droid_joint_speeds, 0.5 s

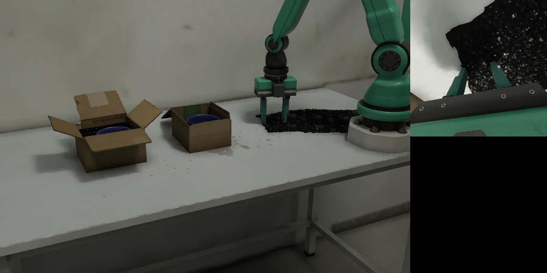R joints 7 18 138 24 56, 295 -38 16, 0 0 -100, -89 -45 0, 50. Camera 20 1209 449, 34 -87 -36, -93 -36 -1

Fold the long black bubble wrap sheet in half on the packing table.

[-0.12, 0.13, -0.22, 0.10, 0.04, 0.55]
